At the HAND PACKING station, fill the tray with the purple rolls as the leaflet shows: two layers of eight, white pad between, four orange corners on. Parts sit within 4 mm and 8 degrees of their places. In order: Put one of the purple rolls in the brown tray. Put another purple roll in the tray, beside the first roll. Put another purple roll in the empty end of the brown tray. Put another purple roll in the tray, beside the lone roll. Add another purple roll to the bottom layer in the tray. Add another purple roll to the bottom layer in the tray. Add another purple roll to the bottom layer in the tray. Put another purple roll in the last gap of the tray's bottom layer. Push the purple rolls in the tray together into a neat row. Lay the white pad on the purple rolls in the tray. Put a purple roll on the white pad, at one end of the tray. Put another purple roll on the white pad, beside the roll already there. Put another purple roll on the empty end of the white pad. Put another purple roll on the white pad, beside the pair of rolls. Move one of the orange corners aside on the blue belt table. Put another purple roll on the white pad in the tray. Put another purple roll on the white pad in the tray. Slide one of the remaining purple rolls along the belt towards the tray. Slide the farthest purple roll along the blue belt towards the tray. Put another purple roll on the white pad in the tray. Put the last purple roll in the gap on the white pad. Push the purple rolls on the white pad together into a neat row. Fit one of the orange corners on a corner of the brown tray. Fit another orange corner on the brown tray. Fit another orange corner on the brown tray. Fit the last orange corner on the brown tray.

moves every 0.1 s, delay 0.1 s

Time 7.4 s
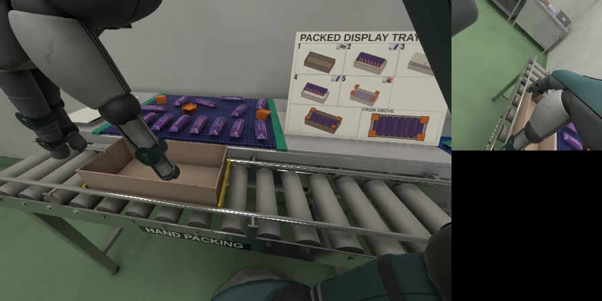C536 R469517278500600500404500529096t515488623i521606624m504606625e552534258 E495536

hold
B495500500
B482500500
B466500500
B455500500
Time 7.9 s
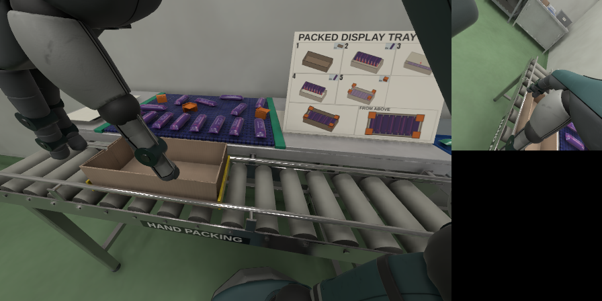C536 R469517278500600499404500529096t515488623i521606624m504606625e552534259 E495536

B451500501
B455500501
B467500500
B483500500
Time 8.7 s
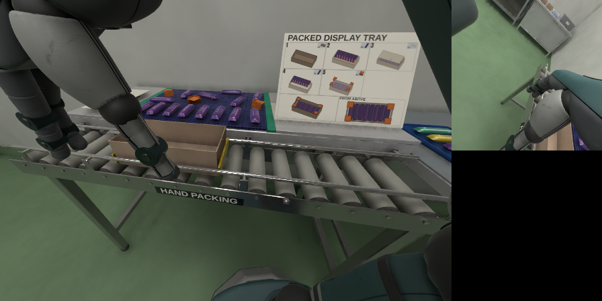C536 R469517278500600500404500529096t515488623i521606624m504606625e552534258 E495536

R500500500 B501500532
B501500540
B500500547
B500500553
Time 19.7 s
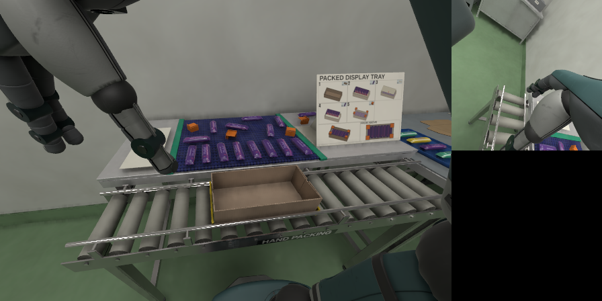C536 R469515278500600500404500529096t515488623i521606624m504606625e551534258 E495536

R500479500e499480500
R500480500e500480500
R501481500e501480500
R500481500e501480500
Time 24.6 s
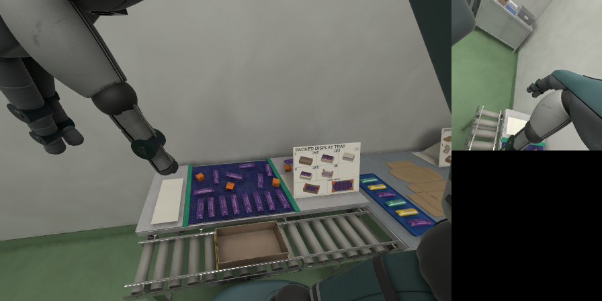C536 R469516278500600499404500529096t515488623i521606624m504606625e551534258 E495536

R500491500e506486498
hold
hold
hold
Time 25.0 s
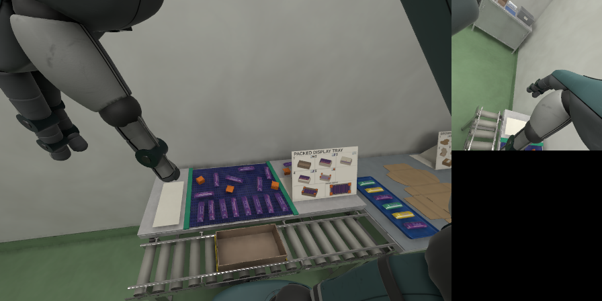C536 R469518278500600499404500529096t515488623i521606624m504606625e553534258 E495536

hold
hold
E499508
E496531
E493558
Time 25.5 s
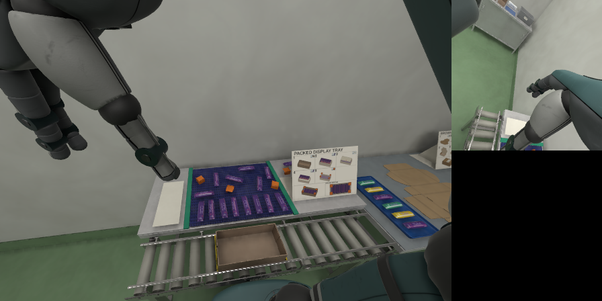C537 R469517278500600500404500529096t515488623i521606624m504606625e552534258 E495537

E491574
E492567
E495543
hold
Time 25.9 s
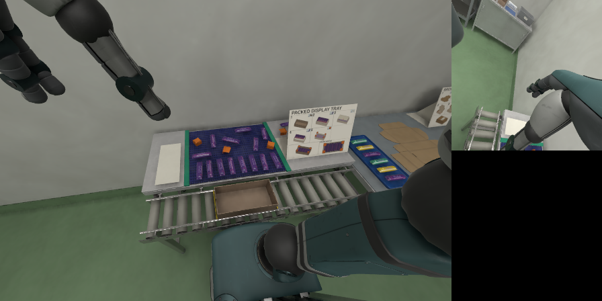C552 R468512281500600499403500526096t515488623i521606624m504606625e552529264 E494552

hold
hold
hold
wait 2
R499499514499506500500t500508501i500493501m500492500
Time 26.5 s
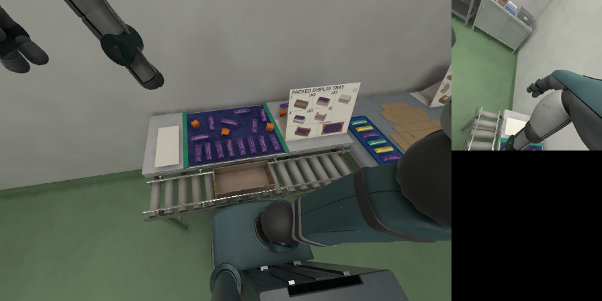C556 R467511282500600499403500525096t515488623i521606624m504606625e551528265 E493556

R497499529499513501500t500512501i500488501m500488500
R495500545498519501500t500512501i500486501m500488500
R494502557498523501500t500512500i500489500m500488500
R494507564498524502500t500512500i500489500m500488500
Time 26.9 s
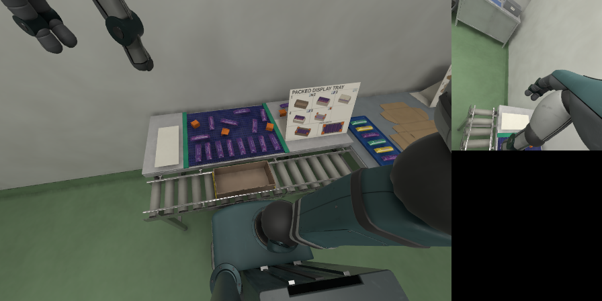C556 R466511293499600497409500541081t515499624i521594626m504596625e547527264 E493556

R495513566499522502500t500512500i500489500m500488500
R496519565499520502500t500505500i500498500m500499500
R496526563499518502500t501515498i500492499m500496499
R497532559499516502500t500502500i500497500m500498500
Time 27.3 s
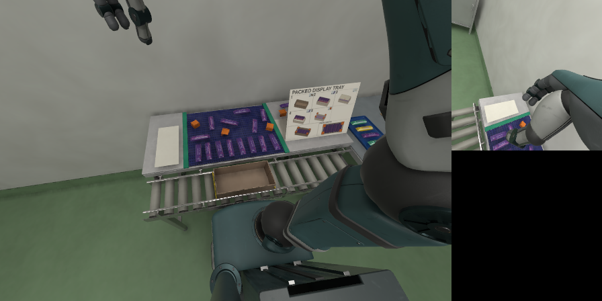C556 R462516319495600495427500569056t515511624i521582626m504583625e539526266 E493556

R498538556499514502500t501514498i500488499m500492499
R499542551500512502500t499496500i500501500m500497500
R499547548500510502500t499496500i500502500
R499550543500509502500t499493501
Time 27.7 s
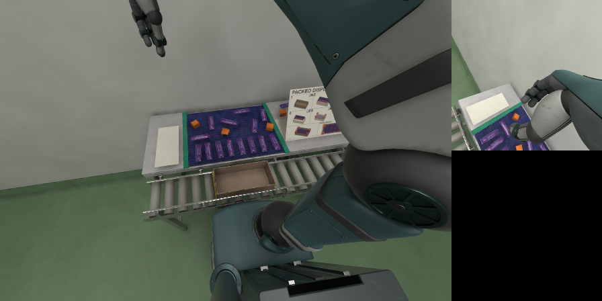C556 R460532342491599494444500583040t516521623i521574625m504579625e536526268 E493556

R499552540500508502500
R499555536500507501500
R498557533500506501500
R499558530500506502500
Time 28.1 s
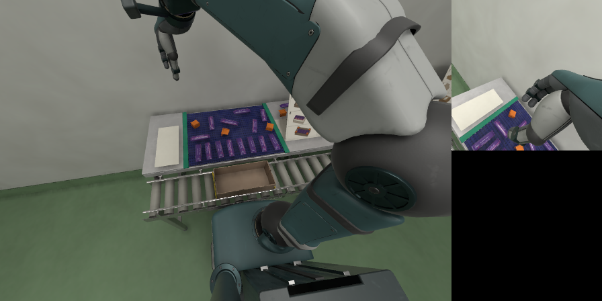C556 R459554359488599494454500589050t515514624i521579625m504579625e534526270 E493556

R499559528500505502500
R499559526500504501500
R499561525500504501500
R499561524500504501500
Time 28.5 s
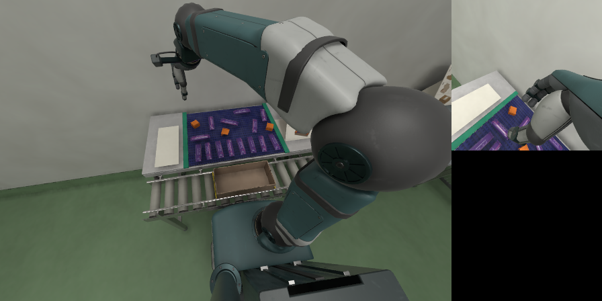C556 R457580371486599494461500592050t515514624i521579625m504579625e530526276 E493556

R499560524500504501500
R499560524500504502500
R499561524500504502500
R499561523500504501500
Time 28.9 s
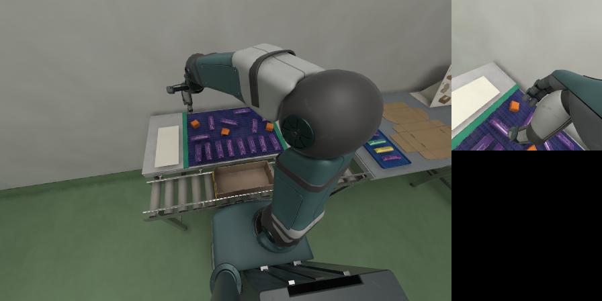C556 R456606381484599494466500594050t515514624i521579625m504579625e523529287 E493556

R499561523500503501500
R498560523501503502500
R498560524501504502500
R499561524500504501500
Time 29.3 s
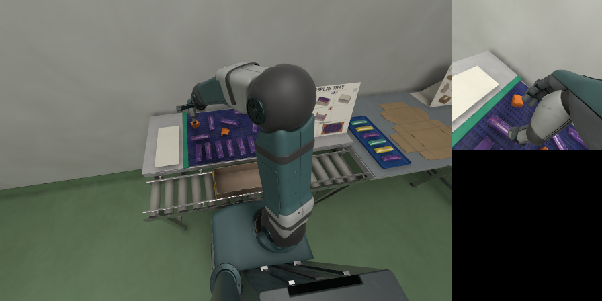C556 R455632391482598494471500596050t515514624i521579625m504579625e515535302 E493556

R499560523500503501500
R499558519500503501500
R499555514
R500544508501501501500
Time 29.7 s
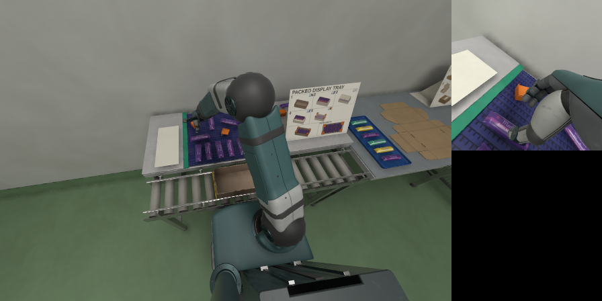C556 R454657400481598494476501597050t515514624i521579625m504579625e507548319 E493556

R501531503
R501516500
R501505500
hold
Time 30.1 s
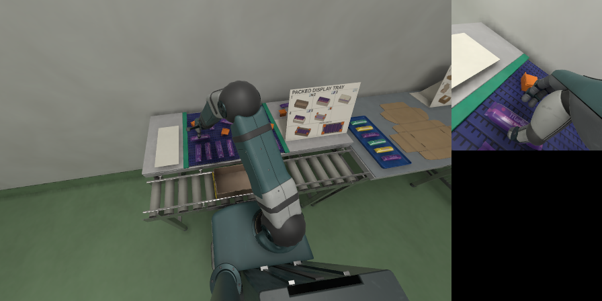C556 R454671403480598495477500597050t515514624i521579625m504579625e504555326 E493556

hold
R504508500500501500500t500506500i500495500m500496500
R507516499
R505519499500501500500t500506500i500495500m500496500
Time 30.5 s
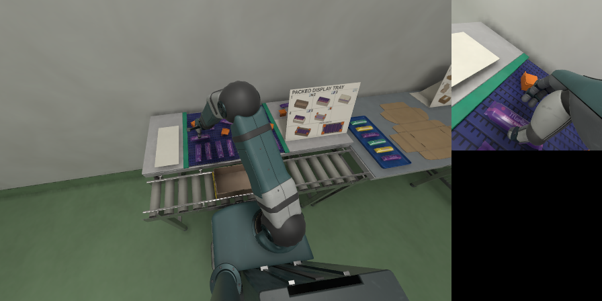C556 R455673403480598495477500597048t515515624i521578625m504579625e504556327 E493556

R502517499t500504500i500495500m500496500
R500510500t500504500i500495500m500496500
Rt500504500i500495500m500496500
Rt500504500i500495500m500496500
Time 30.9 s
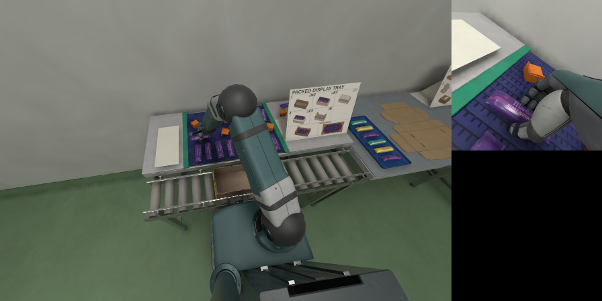C556 R456680402480598495478500598036t515521624i521571625m504573625e503560329 E493556

Rt500499500i500499500m500496501
Rt500499500m500496501
Ri500501500m500498500
Rt501508499i500495499m500500499
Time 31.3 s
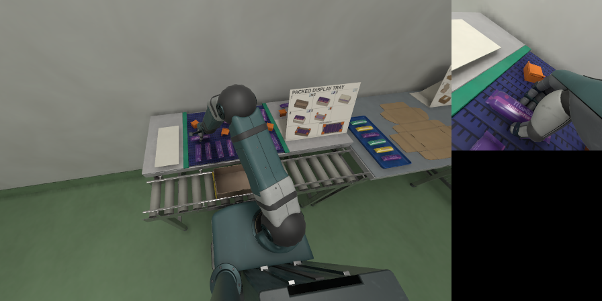C556 R456680402480598495478500598032t515521625i521569626m504569626e503560329 E493556

R500498500t501515497i500491498m500498498
R500486500t501518495i500489497m500496498
R503474498499499498500t501516496
R516471488496493491500i499489497m500495498
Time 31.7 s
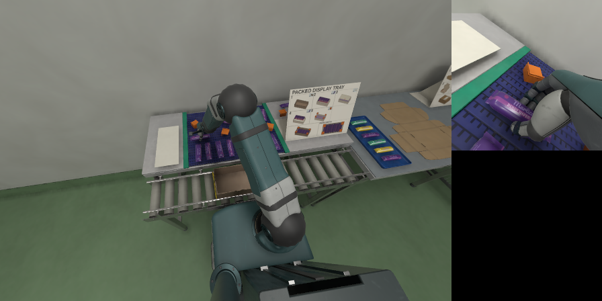C556 R456677402480598495478500598029t515524624i522568625m504569625e503558328 E493556

R531476478493485483500
R542485471490479478500
R547492467487476477500
R549496465485474479500
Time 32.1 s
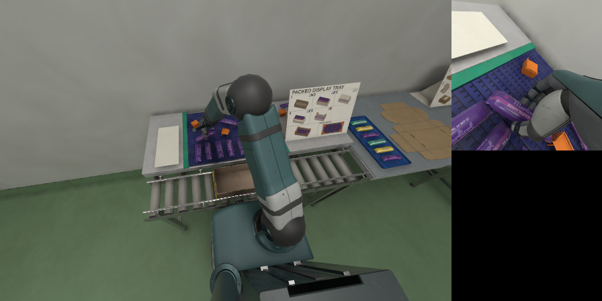C556 R469667394503599485461515591029t515524624i521568625m504569625e509548321 E493556

R551497464484473481500
R552497464485473485500
R553497463485473488500
R553498463486474491500
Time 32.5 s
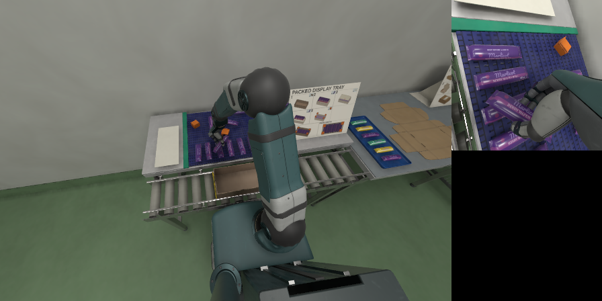C556 R492665377538589473438546564029t515524624i521568625m504569625e516543317 E493556

R552499463488475494500
R553499462489475496500
R554499461490476498500
R553500461492479500500
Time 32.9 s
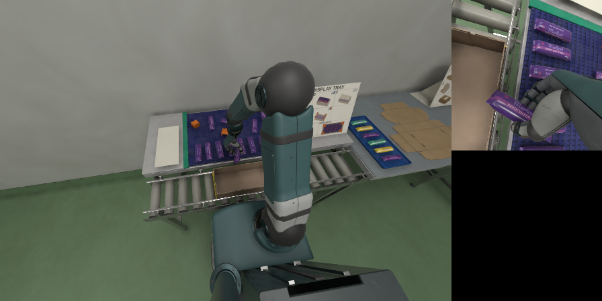C556 R515664361556579477426561528029t515524624i521568625m504569625e523538312 E493556

R552500461494481501500
R551500462494483502500
R546501466495486503500
R530509477496491502500
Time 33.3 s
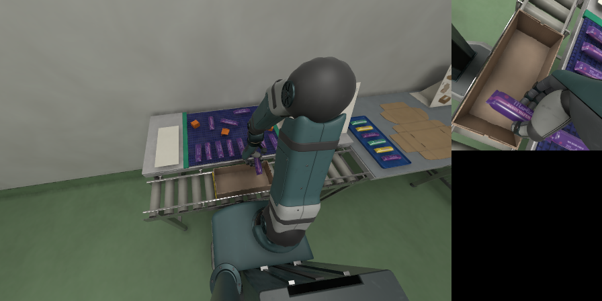C556 R539664345560579487421561500029t515524624i521568625m504569625e533534305 E493556

R512515489498496501500
R501512497
R499504499
hold
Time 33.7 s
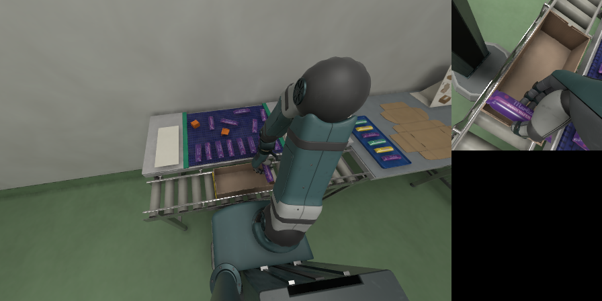C556 R547669338560580490420559491029t515524624i521568625m504569625e537534305 E493556

hold
R499510502497499500500
R500520503496499500500
R500527503
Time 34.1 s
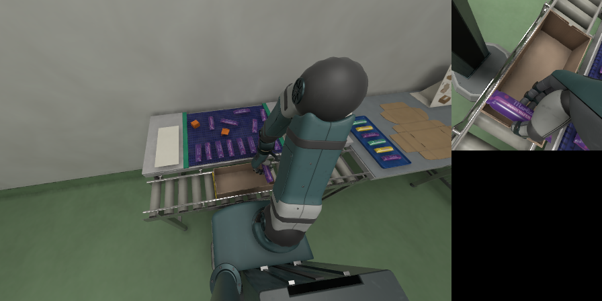C556 R547670339560580489420559490029t515524624i521568625m504569625e537535308 E493556

R500531500
R500532499500500500500
R501531500
R501524500
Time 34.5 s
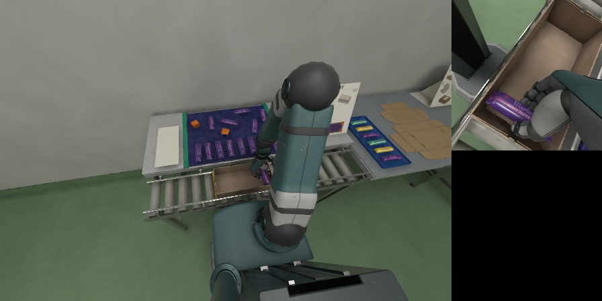C556 R547683339559579487420558488029t515524624i521568625m504569625e537543321 E493556

R501516500
R501509500
hold
hold
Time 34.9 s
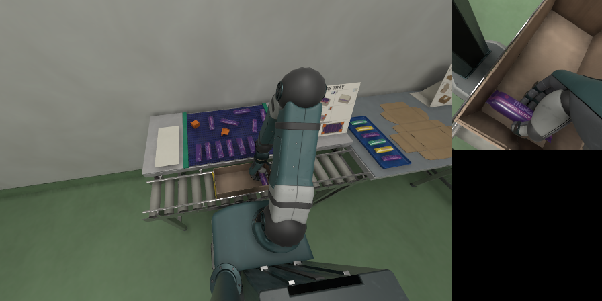C556 R547692339559579487420558488029t515524624i521568625m504569624e538549328 E493556

hold
R499499500t501512497i500491498m500497499
R498498500500499500500t500504500i500497500m500499500
R497498499t500499500i500501500m500501500
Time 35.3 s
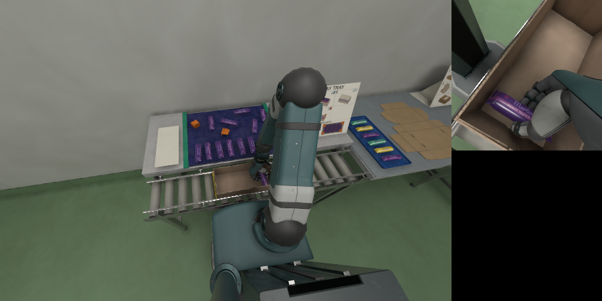C556 R547691339559579487420558488029t515524624i521568625m504569624e538549328 E493556

R496496499500499500500t500497500i500503500m500503500
R496485499500499500500t500495500i500505500m500505500
R496472499500498500500t500491500i500511500m500510500
R496463498500498500500i500508500m500507500
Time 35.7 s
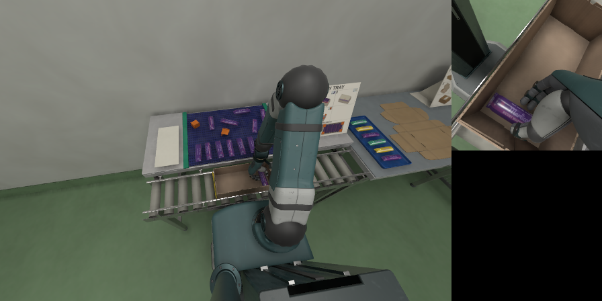C556 R545686339560579489420558486037t514520624i521572626m504573625e536546325 E493556

R494458500500498500500t501495500
R491457507501502499500t501499500
R487462516504507498500
R482478535509518497500
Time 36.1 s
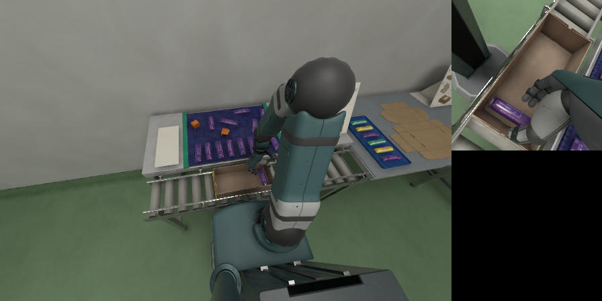C556 R542668341560579490420559488050t515514624i521579626m504579625e534536309 E493556

R477494553513529498500
R476502561515534500500
R476502562516536502500
R477502560516536505500
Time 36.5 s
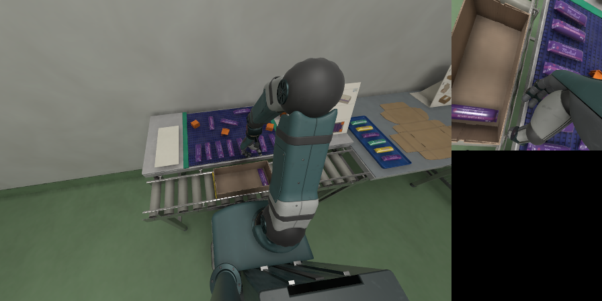C556 R532665363555581480426559534050t515514624i521579626m504579625e531536310 E493556

R477502561517537507500m500500501
R477502561516537510500
R476501560516537512500
R477502559516536515500
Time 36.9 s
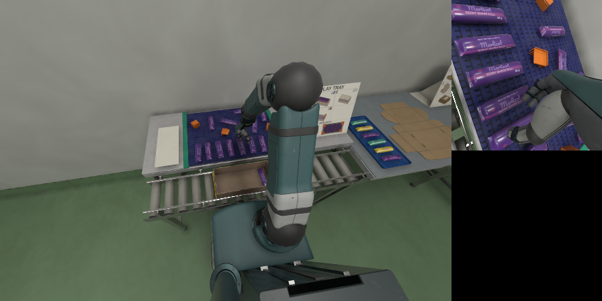C556 R522666389531591475453538580050t515514624i521579626m504579626e529542319 E493556

R477502559515535517500
R477503559515535519500
R478503558515533521500
R479503555514531523500
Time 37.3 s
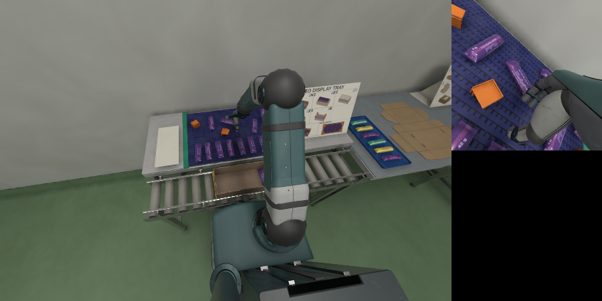C556 R511667415495599488495512599050t515514624i521579626m504579626e527550328 E493556

R481505550512528523500
R487510535509519517500
R493514519506510509500
R498510508503504504500
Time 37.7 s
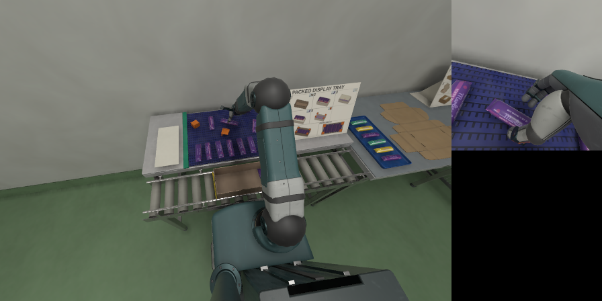C556 R503670434467594508528501596050t515514624i521579626m504579626e525560336 E493556

hold
hold
hold
R501509501t500505500i500495500m500494500
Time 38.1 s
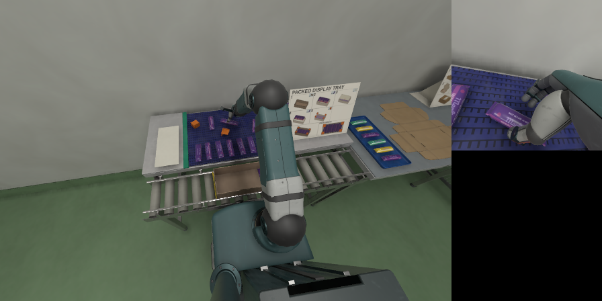C556 R503671435466593510530500596050t515514624i521579626m504579626e524562339 E493556

R501517502
R501520502t500505500i500495500m500494500
R501517501t500504500i500494500m500494500
R501510500t500504500i500494500m500494500
